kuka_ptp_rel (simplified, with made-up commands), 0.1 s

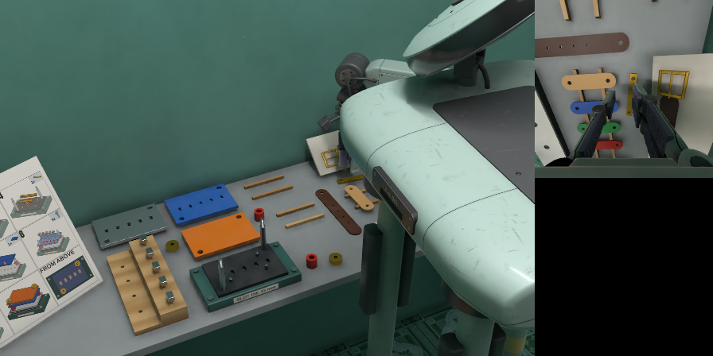R joints 63 99 -84 113 -78 92 -42, 668 -39 848, -2 0 -100, 100 6 -2, 27. Torso joints 594. Base. Camera -632 519 1774, 80 -21 -57, -29 -96 -5

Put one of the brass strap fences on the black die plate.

PTP_REL {A1 0.30, A2 -0.67, A3 -0.84, A4 -0.56, A5 -0.89, A6 -0.66, A7 0.21}
